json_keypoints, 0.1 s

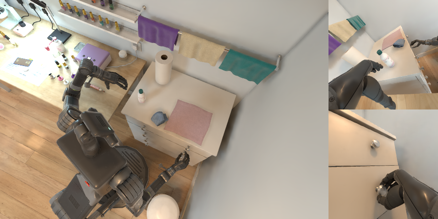R 463 -299 50, 89 29 -34, 45 -60 66, 25, tips 15 28 124, 22 69 126, 3 68 125, -13 63 122, -28 65 110. L 392 280 430, 11 -14 -98, -63 75 -18, 96, tips 15 12 123, 21 -106 124, 4 -106 125, -13 -107 122, -28 -104 102. Base. Camera 148 -302 1397, 33 25 -91, 69 -73 5
{"right": {"points": [355.9, -334.2, 91.1, 452.8, -285.7, 34.8, 473.2, -313.0, 64.7], "thumb": [15.2, 27.8, 123.9], "index": [21.8, 68.6, 125.6], "middle": [3.3, 67.7, 124.9], "ring": [-12.8, 63.4, 121.7], "little": [-27.7, 65.4, 109.5]}, "left": {"points": [379.0, 296.1, 548.4, 355.6, 323.4, 420.1, 429.1, 236.0, 440.5], "thumb": [15.1, 12.0, 123.1], "index": [21.1, -105.7, 124.2], "middle": [4.0, -106.2, 125.3], "ring": [-12.5, -106.9, 121.5], "little": [-28.1, -104.4, 102.2]}, "base": [0.0, 0.0, 0.000]}

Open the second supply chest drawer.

{"right": {"points": [344.5, -338.9, 91.1, 445.1, -295.2, 39.9, 458.6, -313.5, 59.9], "thumb": [17.7, 53.3, 114.7], "index": [20.6, 52.3, 120.9], "middle": [3.9, 60.0, 122.4], "ring": [-12.8, 63.3, 121.7], "little": [-27.6, 65.2, 109.5]}, "left": {"points": [378.5, 296.1, 548.6, 355.2, 323.3, 420.2, 428.7, 236.0, 440.8]}, "base": [-0.1, 0.0, -0.001]}
